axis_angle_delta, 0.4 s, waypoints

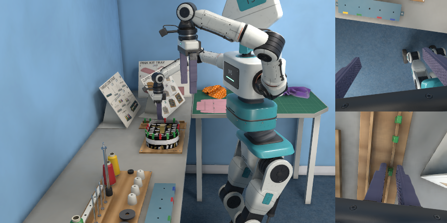R 433 -461 43, 0 0 -100, -27 -96 0, 21. L 430 329 463, 0 0 -100, 0 -100 0, 128. Base. Camera 705 1496 790, -15 -93 -34, -98 18 -4

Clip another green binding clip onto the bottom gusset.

right position: 0.0 0.0 0.0; gripper: 0.0
base: 0.0 0.0 0.0
